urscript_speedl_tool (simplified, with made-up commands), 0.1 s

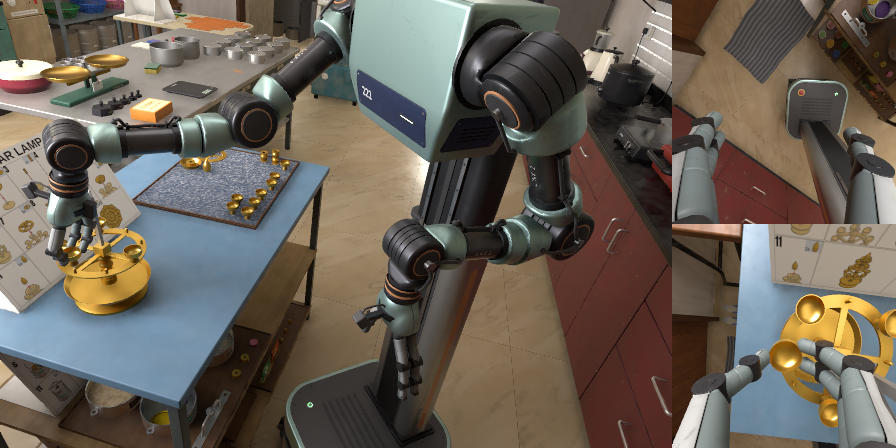R -458 575 694, -21 98 2, 8 0 100, 27, tips 0 -22 145, 12 22 147, -12 23 147. L 153 615 528, 0 100 0, -43 0 90, 126, tips 0 75 145, 12 -74 147, -12 -74 147. Base. Camera 1526, 6 55 83, 99 -10 0

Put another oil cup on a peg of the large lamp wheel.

right: speedl(in_tool([-0.004, 0.010, 0.001, 0.00, 0.00, 0.00]), a=5)
right: rq_move(229)
right: set_thumb([0.000, 0.000, 0.000])
right: set_index([0.000, 0.000, 0.000])
right: set_middle([0.000, 0.000, 0.000])
left: speedl(in_tool([0.000, 0.000, 0.000, 0.00, 0.00, 0.00]), a=5)
left: rq_move(0)
left: set_thumb([0.000, 0.000, 0.000])
left: set_index([0.000, 0.000, 0.000])
left: set_middle([0.000, 0.000, 0.000])
set_base([0.000, 0.000, 0.00])
